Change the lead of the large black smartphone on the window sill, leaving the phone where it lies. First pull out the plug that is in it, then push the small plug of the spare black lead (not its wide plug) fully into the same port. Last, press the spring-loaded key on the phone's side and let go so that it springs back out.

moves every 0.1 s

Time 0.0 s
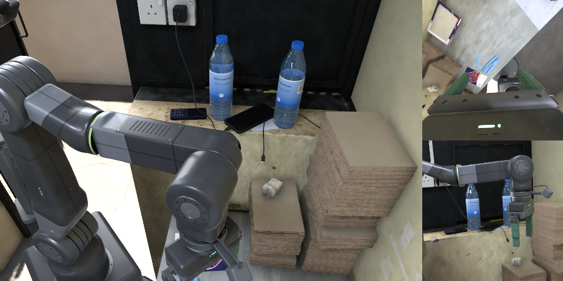C540 R496640320500600500422500438110e417574368

R499500500500500500496
R500500507500498499500
R501500517500494497488
R503500533499487495500
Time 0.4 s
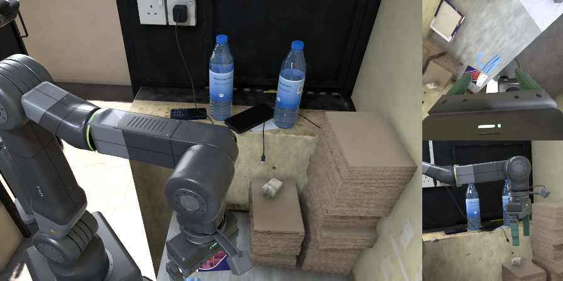C540 R496640325503600500426502432098e415574369

R505501550499481493487
R506501560499478492500
R506501562500477491491
R507501563500476491500
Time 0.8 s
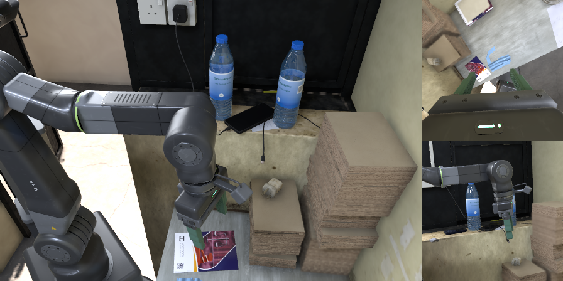C540 R499641351515599501453508412079e403573373

R507501563500476491491
R507501563500476491500
R506501563500476491492
R506501564500476491500
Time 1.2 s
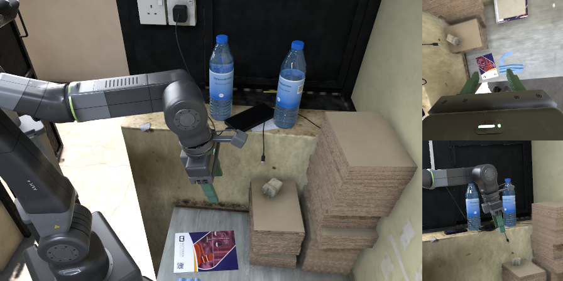C540 R502641379526596507489510401062e395574371

R507501564500476491491
R507501564500476491500
R507502564500476491492
R506502563500477491500
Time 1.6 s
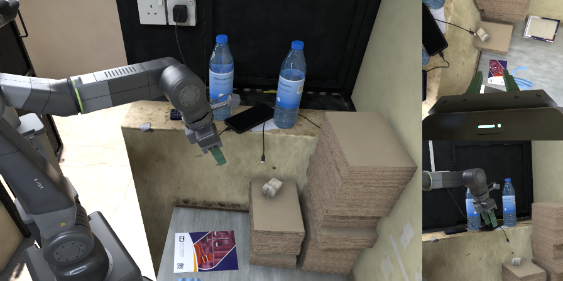C540 R505642407535592517526508404045e397574369

R506502562500477491492
R506503561501478492500
R506504560501479492496
R505508555500482493500
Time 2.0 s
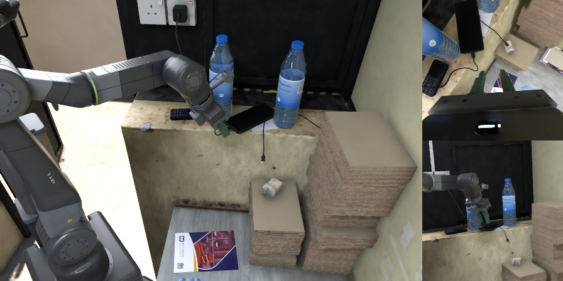C540 R507644433538588528556502417033e404573372

R504512549500487495500
R504513537501492497500
R503512523
R501509510
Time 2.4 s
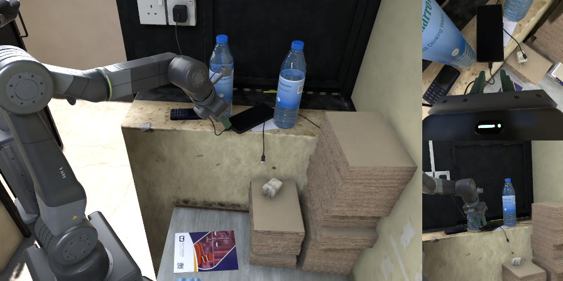C540 R509650448539587532564500423033e412574379

R500504503
hold
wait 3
R500499498
R499498497
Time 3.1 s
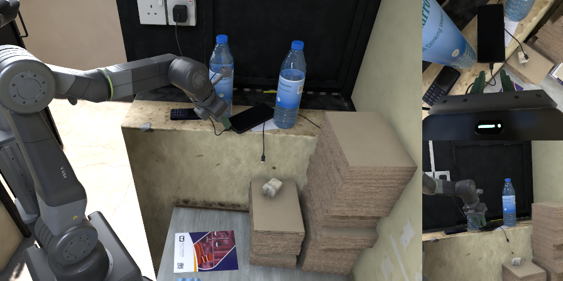C540 R509650448539587532564500423033e412574380

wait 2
R500500499
hold
R500500499500500500497
R502502501
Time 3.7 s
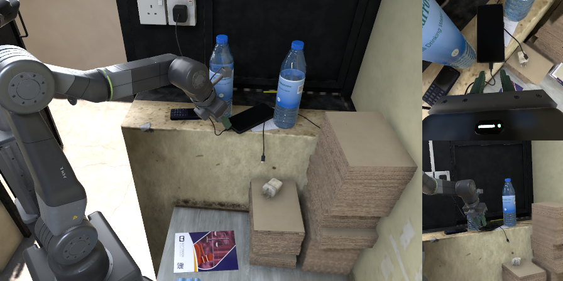C540 R509650448539587532563500423033e412574380

R504506504
R508511508500500500489
R510513510500500500489
R509513508
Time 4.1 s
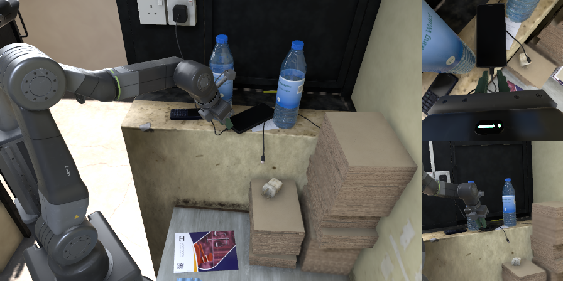C540 R512654451538587532564500423019e417574384

R506510505
R502506502
R501503500
hold
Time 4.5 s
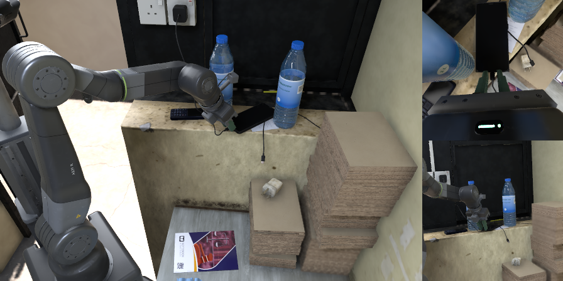C540 R514658453538587532564500423019e419575386

hold
R499500499500501500480
hold
hold
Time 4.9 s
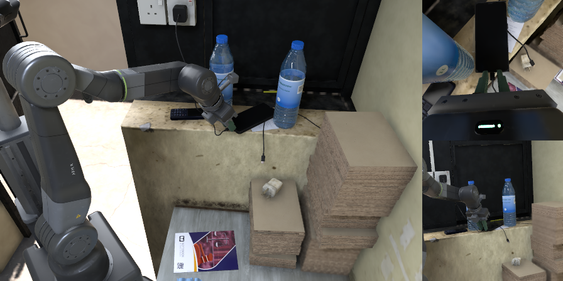C540 R514658453539587531563500422020e419575386

hold
hold
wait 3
R501500499500499501500
R503499498501498503500
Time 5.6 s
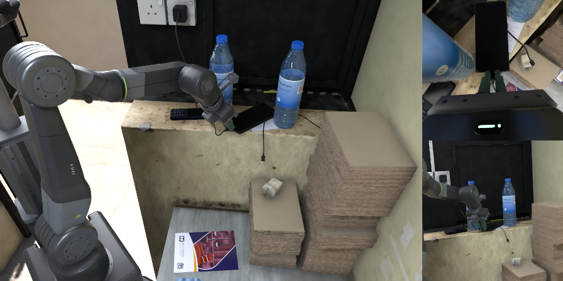C540 R514658453538587531563500423010e419575387

R506499498501496505500
R508500499501495507500
R510499498501495508500
R510499498501495508500
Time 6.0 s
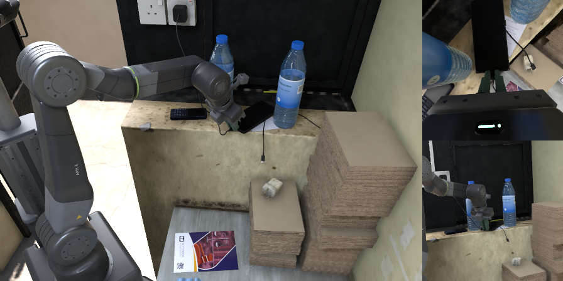C540 R518658453527590535568508427010e425576389

R508502499501495507500
R506505499500496506500
R504508499
R502512500
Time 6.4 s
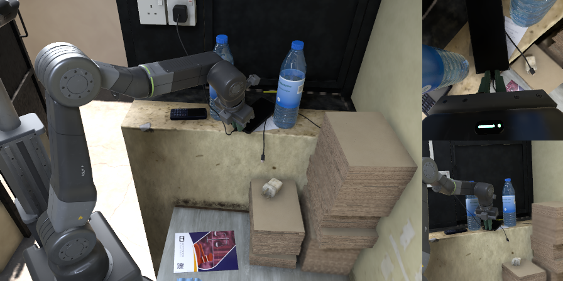C540 R521658453518591537571513431010e430578391

R501514500499498502500
R501517501499496503500
R501518500498492503500
R501517500498488504500
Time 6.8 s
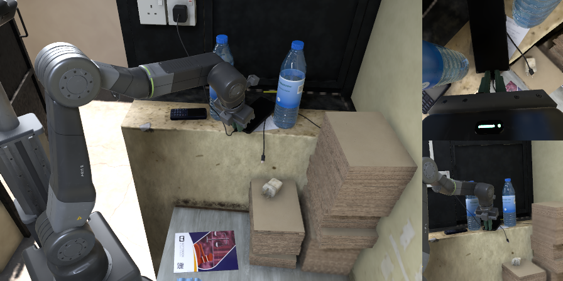C540 R520658453518591538575512435010e431578392

R501517499498487504500
R501517499498487504500
R501517500497487504500
R501517500497487504500
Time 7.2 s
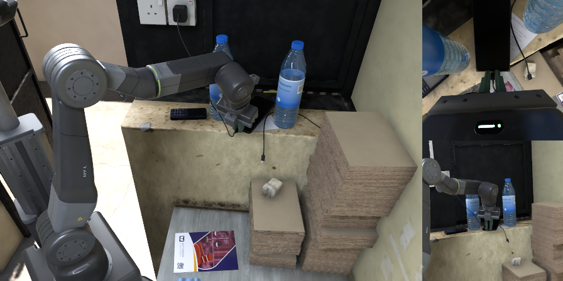C540 R520658452509592539586513451010e434579392

R501517500497487503500
R500517500498487503500
R500517500498487503500
R500517500497487503500
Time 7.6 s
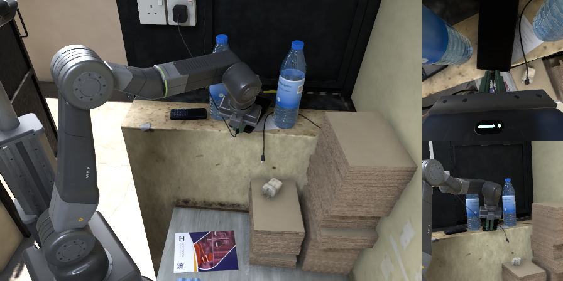C540 R520659451502592539594512467010e437580393

R500517500497490503500
R500517501497494503500
R500517501498497503500
hold
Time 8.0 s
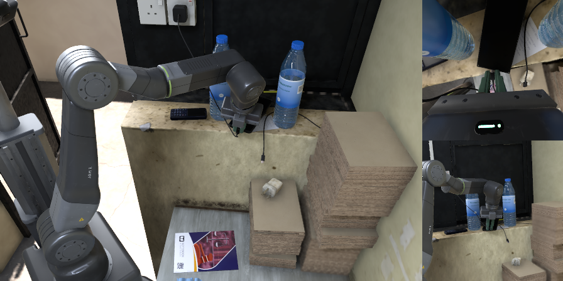C540 R520659450499592538597511477010e439581394

R500517502498499504500
hold
hold
hold
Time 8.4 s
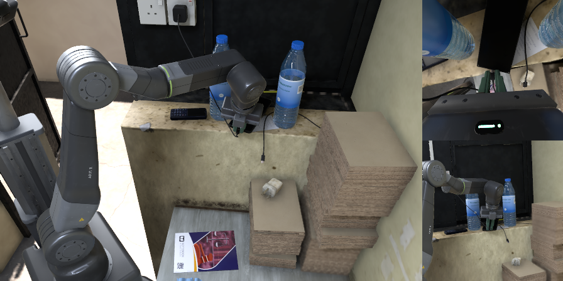C540 R520659450498593538597512477010e439581394

R500517501498498503500
R500517501498497503500
R500517501498494503500
R500517500498492503500
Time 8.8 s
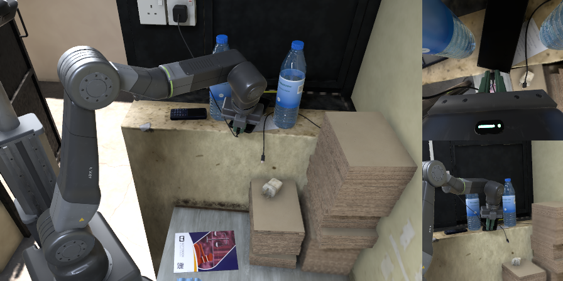C540 R520659450497592538598511481010e439581394

R500517500498491503500
R500517500498492503500
R500517501497494503500
R500517501497496503500
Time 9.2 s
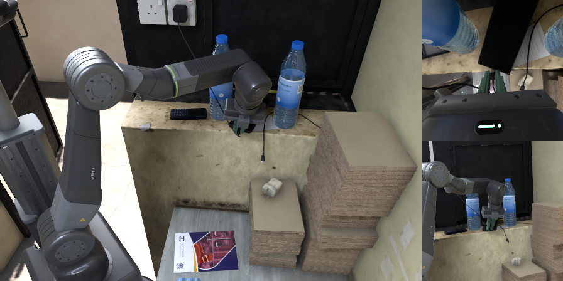C540 R520659450492593537599512493010e442582395

hold
hold
R500515501498500502500
R500513501
R500508500499500501500
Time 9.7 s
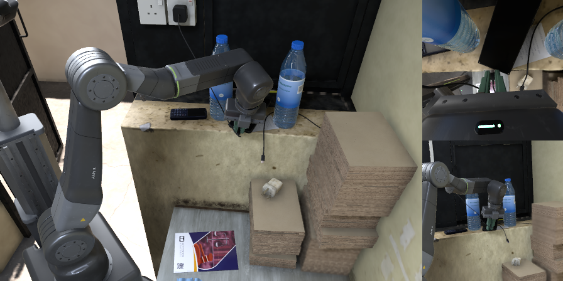C540 R520658450491593537599512495010e442582395

R499503499
R499499498500501500500
R498494497
R493493495501504498500
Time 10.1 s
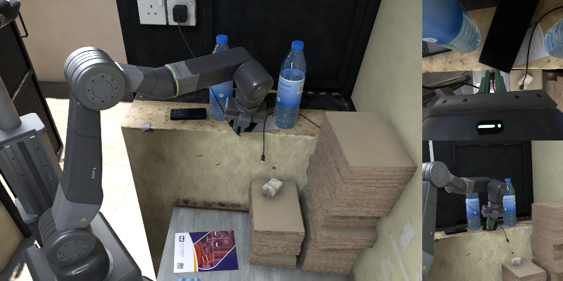C540 R520657449491593537599512493010e441582394

R489494494501509496500
R484495495502513495500
R481497497503515494500
R480498499503516494500
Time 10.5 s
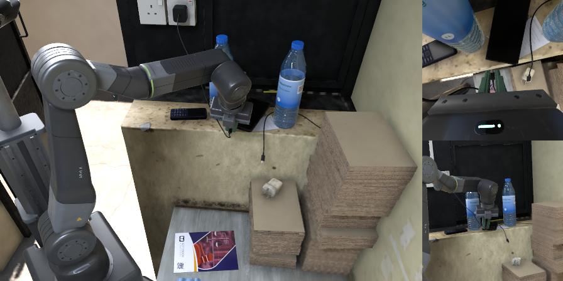C540 R513655448506591541596505474010e429577388

R479498501503516495500
R477500504502516495500
R475501508502516496500
R474502512502515498500
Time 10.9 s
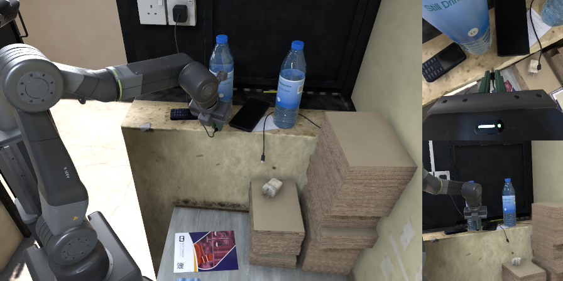C540 R503655451522589540587500451010e416574382

R475503515501514499500
R478505514501512499500
R482506512501509500500
R490506506
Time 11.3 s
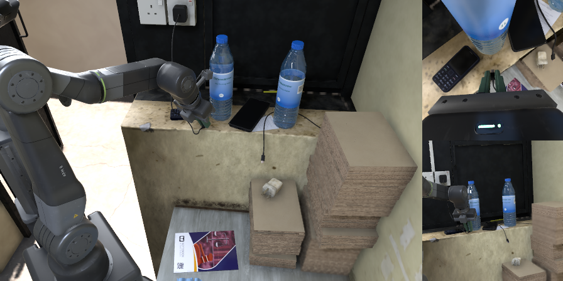C540 R494658457529588536578500438010e411574379

R497505501500501500514
hold
hold
hold
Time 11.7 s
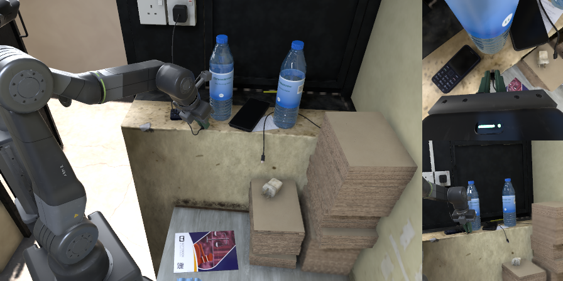C540 R494659457529588536578500437021e411574380

hold
hold
hold
hold
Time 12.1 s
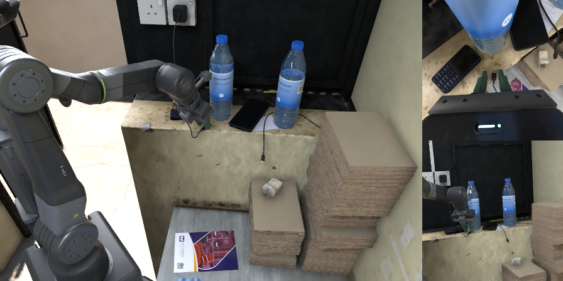C540 R494659457529588536578500438024e411574380

hold
hold
hold
hold
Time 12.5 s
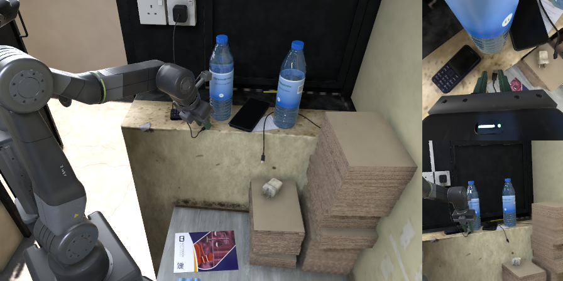C540 R494659457529588536578500438024e411574380

hold
hold
hold
hold
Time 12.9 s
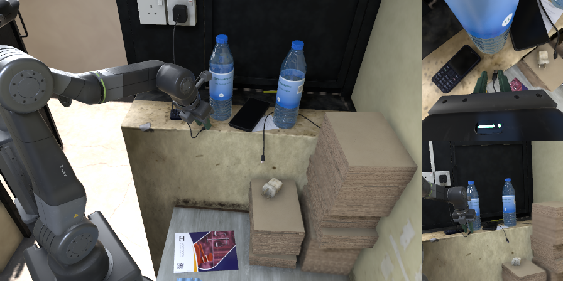C540 R494659457529588536578500438024e411574380

R499494495500500500503
R500487491500502500505
R503482484500508501500
R508482479500516503506
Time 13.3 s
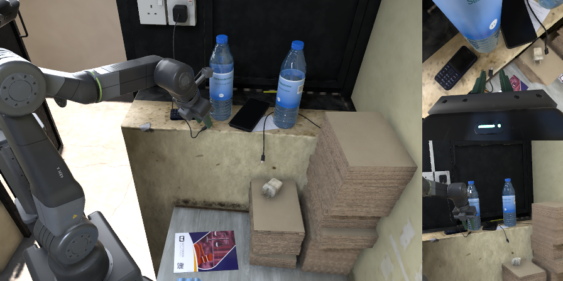C540 R495653452531589534572501431030e409573377

R512487479499523505500
R514494481499527505500
R515499483498528505500
R514500483498528506500
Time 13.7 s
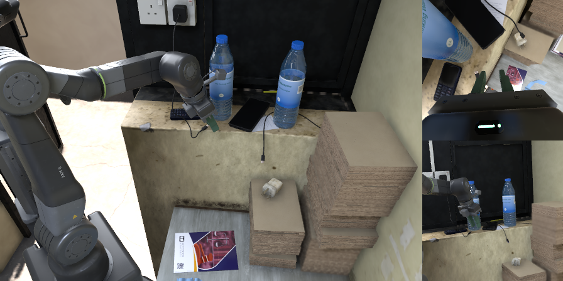C540 R501651444534592518539504408030e410573378

R514501483499529506500
R514501483499529505500
R514502485499528505500
R514502486500528505500
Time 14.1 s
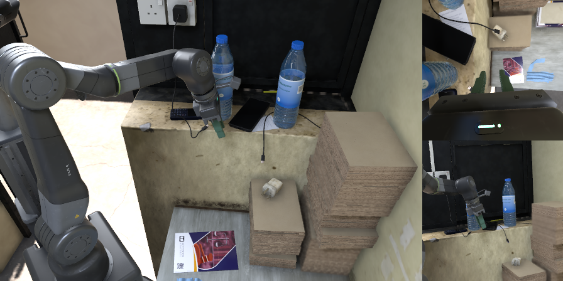C540 R508651438531595503496504400030e416574384

R515503487501529505500
R514504488502529506500
R514505489503528506500
R515505490504528505500
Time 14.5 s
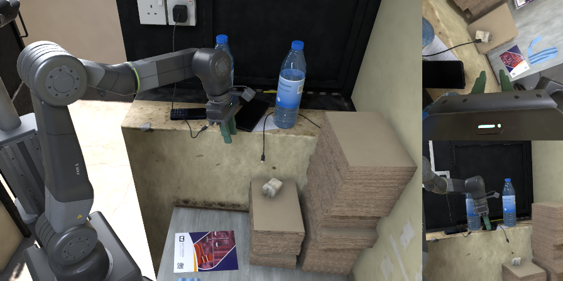C540 R514654433521598495453505412030e424576389

R516506492505528504500
R516507493505528504500
R516507495506528504500
R517508496507528504500
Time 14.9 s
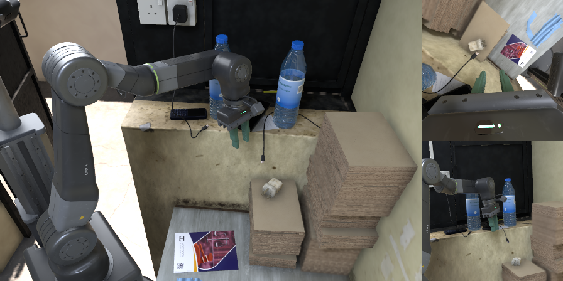C540 R522657431513599496420508440030e432579393

R518508497508528503500
R518508497508527503500
R518509497508527503500
R518509498508528502500
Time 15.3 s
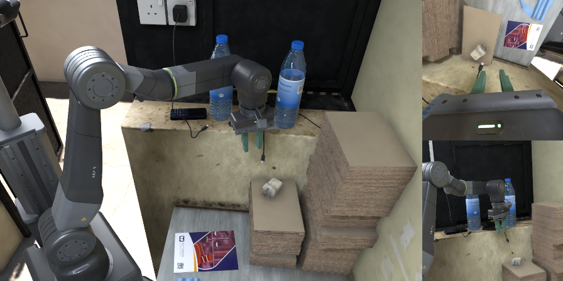C540 R530661430507600503402508480030e441582395

R518508498508527502500
R516508498508525503500
R513506498506520502500
R508504499504513501500
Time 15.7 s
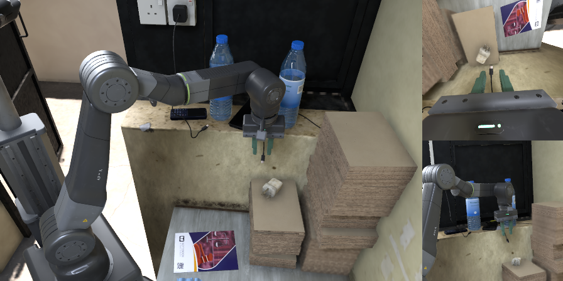C540 R537664430506599511401505514030e447584395

R504500499502507500500
R501499499
hold
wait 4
R498500500
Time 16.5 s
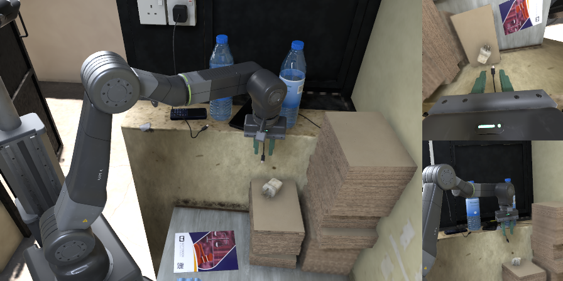C540 R538664430507599512402504518030e448584395

hold
R499499499
hold
R500500499500500500497
R500503500501500501500
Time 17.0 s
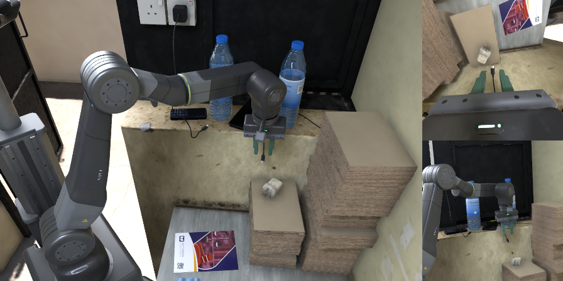C540 R538664430507599512402504518030e448584395

R500506501502499501500
R501512502503499502495
R501516503504499502493
R502516503503499502500
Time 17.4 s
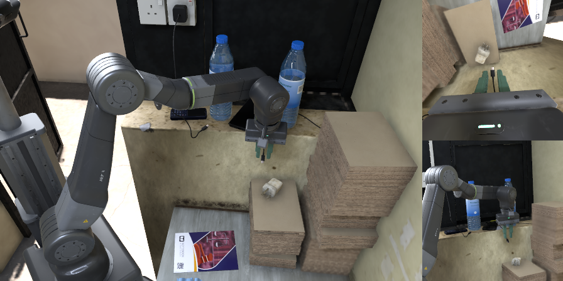C540 R538670431504599516401501517020e450586396

R500512502
R500508501501500501500
R499504500
hold
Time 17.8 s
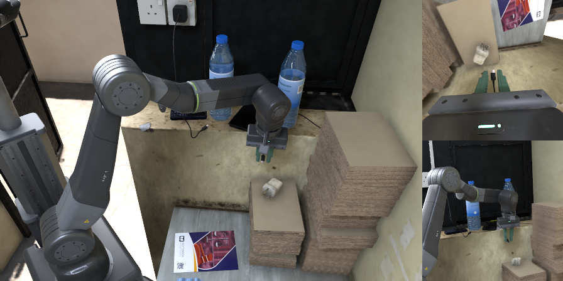C540 R539674432502598517401499517020e452587397

hold
R499499499500500500480
hold
hold
hold
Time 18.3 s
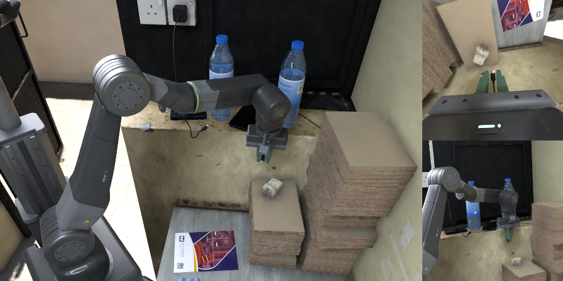C540 R539674432502598517401499517010e452587397

hold
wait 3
R499499500500500499510
R499499500500500499508
hold
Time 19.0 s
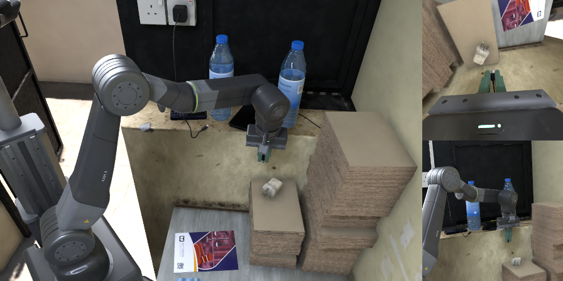C540 R539674432503598517401500517010e452587397

hold
hold
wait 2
R499500500
R499500500499500501500
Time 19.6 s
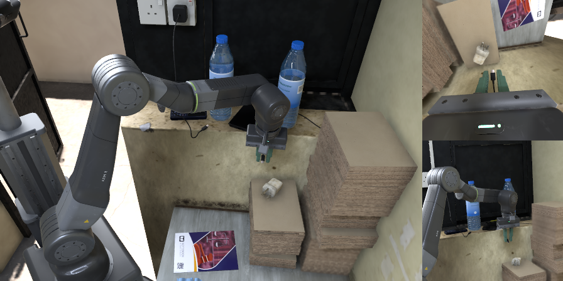C540 R539674432503598517401500517018e452587397

hold
R500499500500500500500
hold
R499499499
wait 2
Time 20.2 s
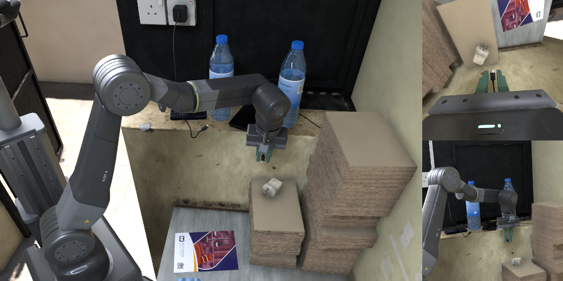C540 R539674432502599517401499517018e453587397

R499500499
R499500499500500500482
hold
hold
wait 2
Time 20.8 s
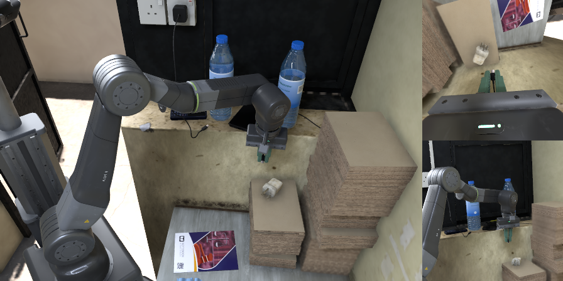C540 R539674432502599517401499517010e453587397

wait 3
R498497497498496500500
R496494494494492500500
R493490490490487499500
R490486488486482499500
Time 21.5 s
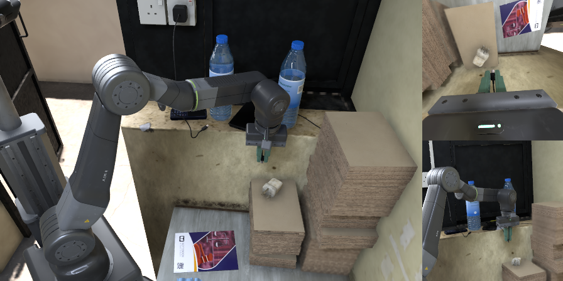C540 R537672430501600508400501505010e452587398

R489486487486478498500
R489488489488476498500
R489489489490475497500
R488489490492475497500
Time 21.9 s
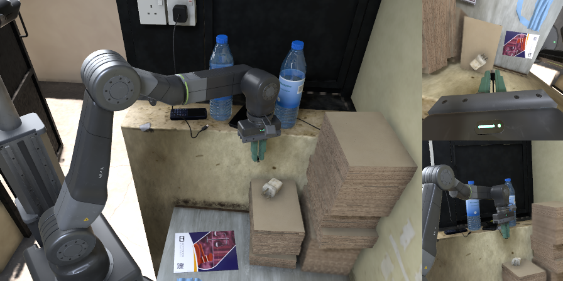C540 R533666425505599491405502469010e446584398

R488490492494475497500
R489491493494475497500
R489492493494475496500
R489492494495474496500
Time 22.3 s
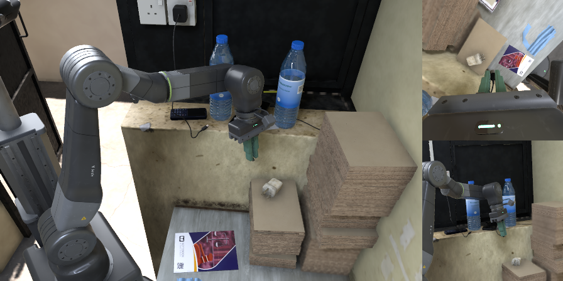C540 R528662422515598485423502436010e438580395

R489492495496474496500
R490492497497474496500
R491493498498474495500
R491493499498474495500
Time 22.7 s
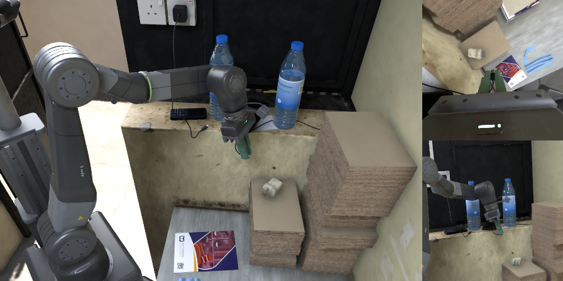C540 R524659421527596489455502411010e428577389

R490493500498474495500
R490493501499474496500
R491494502499474496500
R491494502499474495500
